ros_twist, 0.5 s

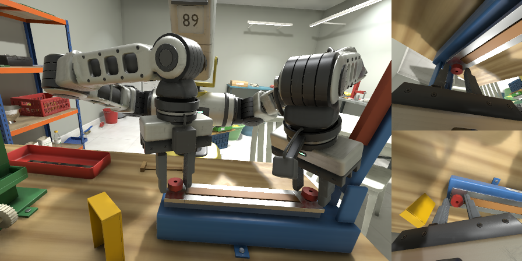R 451 -10 97, 0 1 -100, -44 90 1, 36. L 451 234 100, -22 36 -91, -85 -53 0, 36. Base. Camera 742 23 295, -95 -1 -32, -3 100 7

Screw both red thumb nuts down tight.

right_twist: {linear: {x: 0.000, y: 0.001, z: -0.001}, angular: {x: 0.00, y: 0.01, z: -1.32}}
right_gripper: {position: 0.000}
left_twist: {linear: {x: -0.003, y: 0.000, z: -0.002}, angular: {x: 0.00, y: 0.01, z: -1.31}}
left_gripper: {position: 0.000}
cmd_vel: {linear: {x: 0.000, y: 0.000}, angular: {z: 0.000}}
